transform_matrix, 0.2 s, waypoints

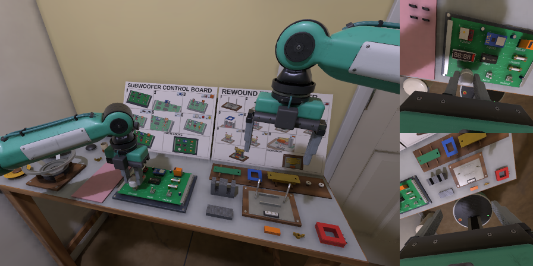R 501 9 246, 0 0 -100, 0 -100 0, 110. L 452 391 66, 0 -1 -100, 18 -98 1, 31. Base. Camera 138 37 479, 80 33 -50, 38 -92 0
right matrix: 1.000 -0.001 -0.003 0.501 -0.001 -1.000 -0.002 0.009 -0.003 0.002 -1.000 0.246; gripper: 0.110
left matrix: 0.984 0.177 0.001 0.452 0.177 -0.984 -0.005 0.391 0.000 0.005 -1.000 0.066; gripper: 0.031
base: 0.000 0.000 0.000

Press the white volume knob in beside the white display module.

right matrix: 1.000 -0.001 -0.002 0.501 -0.001 -1.000 -0.001 0.008 -0.002 0.001 -1.000 0.246
left matrix: 0.984 0.177 0.000 0.452 0.177 -0.984 -0.005 0.391 -0.001 0.005 -1.000 0.060; gripper: 0.001
